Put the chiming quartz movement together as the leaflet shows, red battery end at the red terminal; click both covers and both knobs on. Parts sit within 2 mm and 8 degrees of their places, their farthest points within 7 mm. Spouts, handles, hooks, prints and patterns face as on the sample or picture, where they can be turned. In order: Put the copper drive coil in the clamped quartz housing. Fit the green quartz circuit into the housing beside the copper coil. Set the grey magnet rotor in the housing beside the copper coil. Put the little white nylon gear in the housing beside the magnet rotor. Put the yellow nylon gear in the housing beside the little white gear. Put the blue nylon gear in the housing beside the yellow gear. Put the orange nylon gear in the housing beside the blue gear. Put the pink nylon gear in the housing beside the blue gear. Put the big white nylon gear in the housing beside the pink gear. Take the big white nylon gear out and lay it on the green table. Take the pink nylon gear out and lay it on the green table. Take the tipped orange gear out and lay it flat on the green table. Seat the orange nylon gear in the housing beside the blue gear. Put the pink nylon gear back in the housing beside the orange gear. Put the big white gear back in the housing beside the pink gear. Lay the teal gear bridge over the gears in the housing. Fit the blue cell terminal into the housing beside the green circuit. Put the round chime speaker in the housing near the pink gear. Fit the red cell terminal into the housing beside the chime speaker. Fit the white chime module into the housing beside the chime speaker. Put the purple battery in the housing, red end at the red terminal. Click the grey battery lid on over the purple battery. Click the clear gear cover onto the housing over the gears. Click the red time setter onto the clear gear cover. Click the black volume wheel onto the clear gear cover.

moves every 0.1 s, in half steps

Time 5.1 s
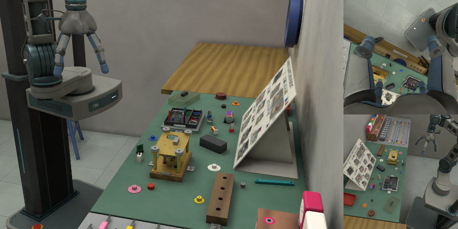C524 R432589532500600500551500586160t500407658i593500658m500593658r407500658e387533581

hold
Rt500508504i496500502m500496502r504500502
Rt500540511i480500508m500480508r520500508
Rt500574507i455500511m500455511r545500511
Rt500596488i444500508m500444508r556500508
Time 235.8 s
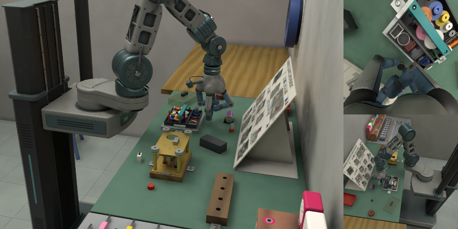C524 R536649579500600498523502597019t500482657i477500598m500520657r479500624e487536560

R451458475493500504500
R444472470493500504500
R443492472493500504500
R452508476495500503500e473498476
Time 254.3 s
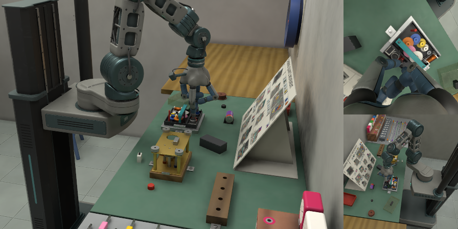C524 R522642577500600500523500597011t500486658i477500598m500516657r479500624e471534550

hold
Rt500503500
hold
hold
hold
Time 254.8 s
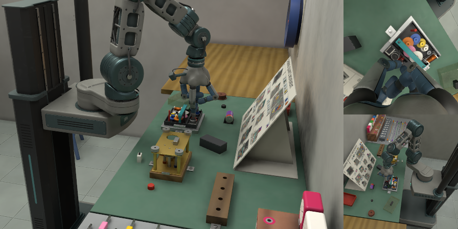C524 R522642577500600500523500597001t500490658i477500598m500510657r479500624e471534550

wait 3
R500504500
R500508500
R502508499
R501504497
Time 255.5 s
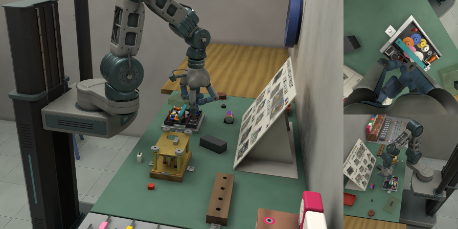C524 R523644577500600500523500597001t500490658i477500598m500510657r479500624e472534550

R499504498
R499508498
R500510500
R500508500
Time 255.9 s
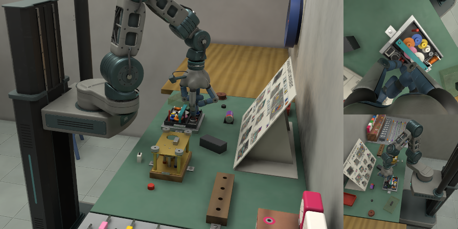C524 R523645577500600500523500597000t500490658i477500598m500509657r479500624e473534551

R500508500
R500510500t500501500m500500501
Rm500501502
R499506498501500502500t500501499
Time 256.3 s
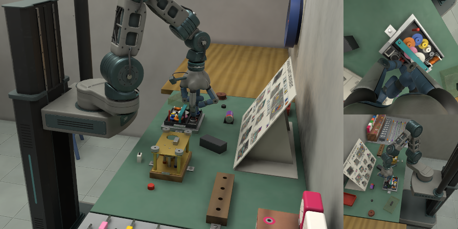C524 R523646577501600500523500597000t500490658i477500598m500508657r479500624e473534551

Rm500503503
Rm500504502
Rt500502499m500505502
Rt500490498m500507500
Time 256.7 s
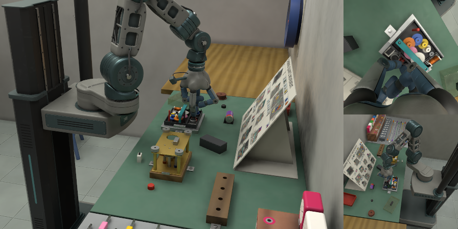C524 R523646577500600500523500597000t500490657i477500598m500509658r479500624e474534551

Rm500507500
Rt500490498m500507500
Rt500488501m500507500
Rt500493502m500507500
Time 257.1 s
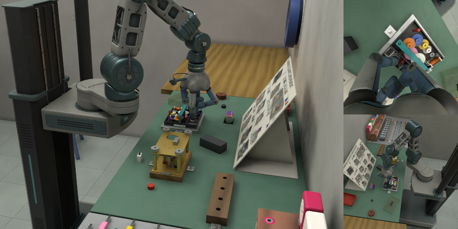C524 R523646576500600500523500597023t500475656i477500598m500518657r479500624e474534551

Rt500498502m500508500
Rm500507500
Rm500505500
hold
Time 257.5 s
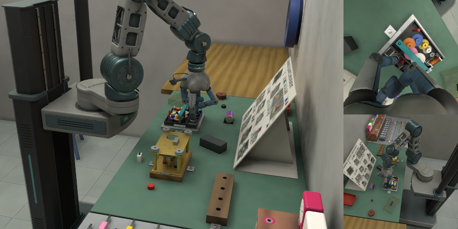C524 R523646576500600500523500597031t500475657i477500598m500525658r479500624e474534551

hold
R498488501500504500500
R495474496500508500500
R485466481502512499500
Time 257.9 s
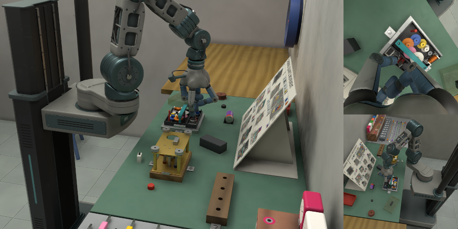C524 R522643576500600500526500596031t500475657i477500598m500526658r479500624e472534550

R471464466502518499500
R455460449502528499500
R445460439500538500500
R440464430503544501500
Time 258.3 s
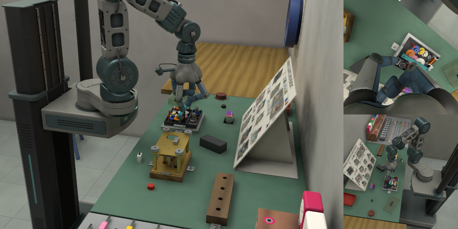C524 R512635565501600501547498588032t500475657i477500598m500526658r479500624e457533542

R439470429503546501500e409500457
R441478428502548499500e413500464
R439486429502550499500e416502476
R442492429502552499500e418502489
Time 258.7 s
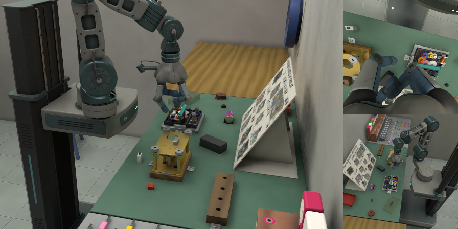C524 R500631550503600503575496566032t500475657i477500598m500526658r479500624e437533534

R444500428502552499500
R444506426502550499500
R444514426500550500500
R451522425500550500500e462496514
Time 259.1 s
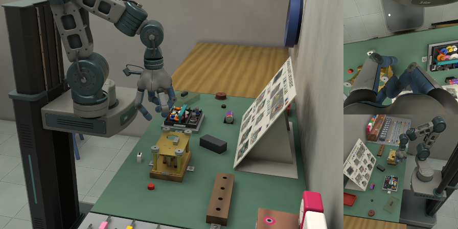C524 R488632534505600502594494534032t500475657i477500598m500526658r479500624e422534535

R456530422499548498500
R460538421501544497500
R468544424499540498500
R475544431499534498500e520500491
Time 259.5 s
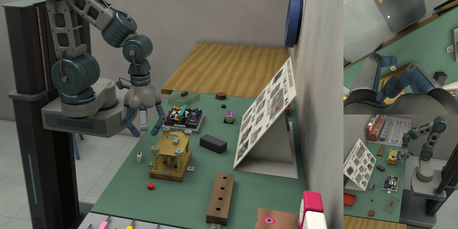C524 R481641518507600501600493504032t500475657i477500598m500526658r479500624e421533538

R479540443499526498500e516504484
R485532460499516498500e514508485
R495524475497510499500e515504489
R499514489e510502494
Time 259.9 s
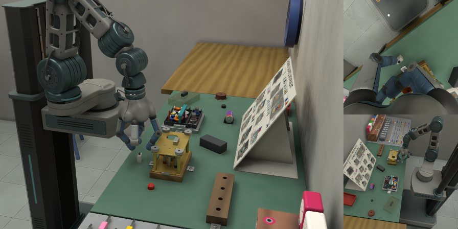C524 R478647510507600500599493492032t500475657i477500598m500526658r479500624e425534534

Re502502499
R500500500500500500500
hold
hold
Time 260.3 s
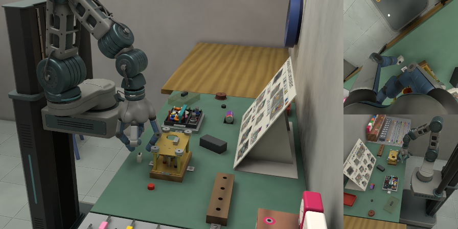C524 R478647510507600500599493492032t500475657i477500598m500526658r479500624e425534534

hold
Rt500507500m500492500
hold
hold
hold
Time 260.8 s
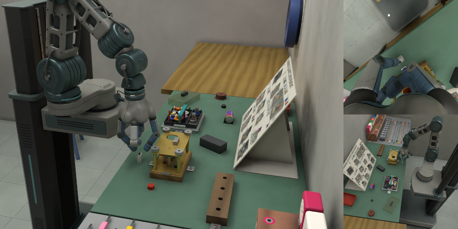C524 R478647510507600500599493492017t500482657i477500598m500518658r479500624e425534534

hold
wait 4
R498510501
R496522500
R497526499500502500500
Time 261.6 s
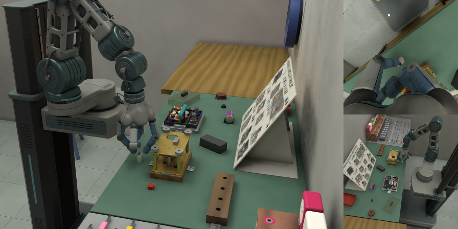C524 R478650510507600500599493492017t500482657i477500598m500518658r479500624e427534534

R500524500
R500516500
hold
hold
R500500500
